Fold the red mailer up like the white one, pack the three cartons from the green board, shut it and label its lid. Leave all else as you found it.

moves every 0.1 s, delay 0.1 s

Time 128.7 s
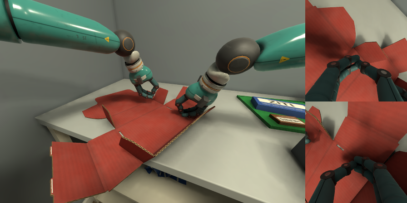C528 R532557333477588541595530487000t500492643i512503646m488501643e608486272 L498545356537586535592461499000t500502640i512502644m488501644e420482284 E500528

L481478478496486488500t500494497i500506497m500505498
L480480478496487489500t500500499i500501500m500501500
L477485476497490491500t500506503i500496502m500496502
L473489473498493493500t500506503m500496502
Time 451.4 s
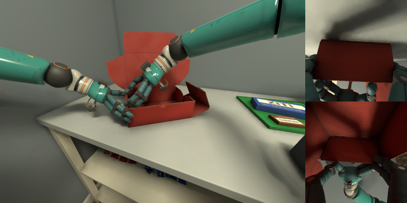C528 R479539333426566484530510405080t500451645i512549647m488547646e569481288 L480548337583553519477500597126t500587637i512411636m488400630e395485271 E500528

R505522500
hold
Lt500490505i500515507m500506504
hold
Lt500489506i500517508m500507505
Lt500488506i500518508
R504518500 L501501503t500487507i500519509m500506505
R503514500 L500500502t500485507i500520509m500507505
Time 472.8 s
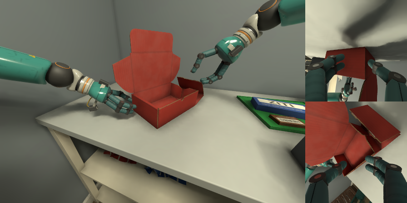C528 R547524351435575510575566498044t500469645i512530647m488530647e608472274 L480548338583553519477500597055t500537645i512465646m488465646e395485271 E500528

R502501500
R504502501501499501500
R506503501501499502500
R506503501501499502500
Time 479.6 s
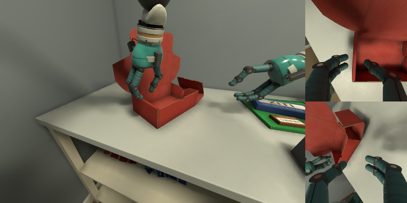C528 R575532334425561525563578500044t500469645i512530647m488530647e631476248 L496532328488596525576493565037t500527645i512474646m488473647e456429278 E500528

L499506500499500501500
L499512500498500502500
L500516500498500503500
L500516501498501503500
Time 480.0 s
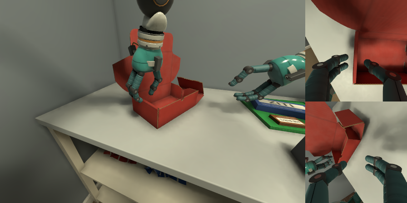C528 R575532334425561525563578500044t500469645i512530647m488530647e632476248 L496536328486596523576496565037t500527645i512474646m488473647e458433280 E500528

L499515501498501502500
L499514500498500502500
L500509500
hold
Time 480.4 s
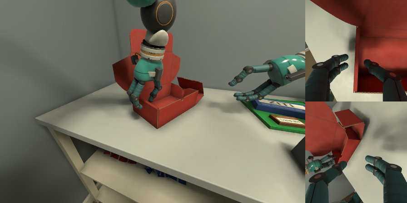C528 R575532334425561525563578500044t500469645i512530647m488530647e632476248 L495542328483597520576500565037t500527645i512474646m488473647e459438281 E500528

hold
hold
L500504500t500496500i500504500m500504500
L500509500t500495500i500505500m500505500
L500509500t500495500
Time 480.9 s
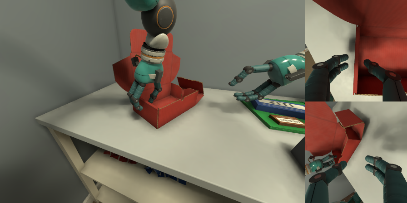C528 R575532334425561525563578500044t500469645i512530647m488530647e631476248 L495543328483596520576500565032t500525645i512476646m488476647e460439282 E500528

L500506500t500495500i500505500m500505500
L499503500t500495500i500505500m500505500
Lt500495500i500505500m500505500
Lt500495500i500505500m500505500
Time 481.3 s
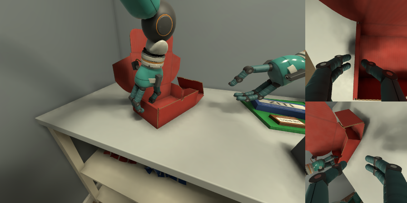C528 R575532334425561525563578500044t500469645i512530647m488530647e631476248 L495545328483596520576500565020t500519645i512481646m488481647e460440282 E500528

Lt500495500i500505500m500505500
Lt500495500i500505500m500505500
Lt500495500i500505500m500505500
Lt500495500i500505500m500505500
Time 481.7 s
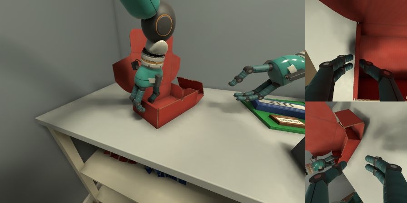C528 R575532334425561525563578500044t500469645i512530647m488530647e631476248 L495545328483596520576500565010t500514646i512487647m488487647e460440282 E500528

Lt500495500i500505500m500505500
L500500500500501500500t500499500i500501500m500501500
L497500500500503500500t500487494i500510496m500510496
L494501500500505500500t500475485i500519490m500519490
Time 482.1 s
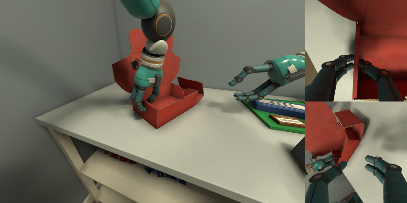C528 R575532334425561525563578500044t500469645i512530647m488530647e631476248 L495545328484596521578500563006t500512646i512489647m488489647e459440282 E500528

L491501501500508500500t500468478i500526486m500525486
L489500501500511500500t500469479i500525486
L486499501500513500500t500469480i500526486m500524487
L486500501500514500500e476500503
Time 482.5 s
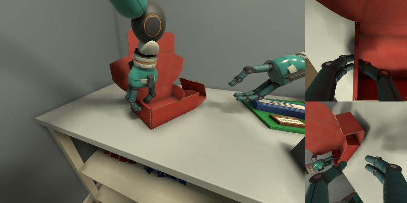C528 R575532334425561525563578500044t500469645i512530647m488530647e631476248 L490545328487596523586500550003t500510645i512490646m488490646e454438282 E500528

L486500502500515500500e472504504
L486500503500515500500e475502503
L487500503500515500500
L489500503500515500500
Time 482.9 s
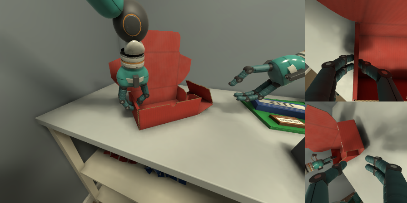C528 R575532334425561525563578500044t500469645i512530647m488530647e632476248 L484545329492596525595500530003t500510645i512490646m488490646e444438283 E500528

L489499504500515500500
L490500505500515500500
L492501504500514500500
L493500503500512500500
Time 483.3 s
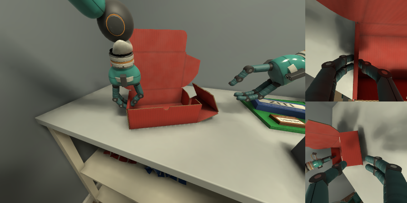C528 R575532334425561525563578500044t500469645i512530647m488530647e632475248 L480545331498596526600500508003t500510645i512490646m488490646e437439283 E500528

L495500503500509500500
L497500502500507500500
L498500501
hold
